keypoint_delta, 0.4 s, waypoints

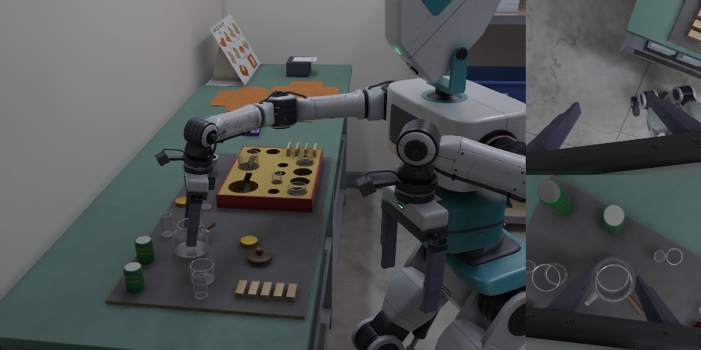R -203 736 1300, -17 99 -3, -17 0 99, 81. L 230 613 886, 0 100 0, -31 0 95, 128. Base. Camera 802, -1 41 91, 100 3 0

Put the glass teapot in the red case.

R551444630519500500486501482 L500500500 B500500500
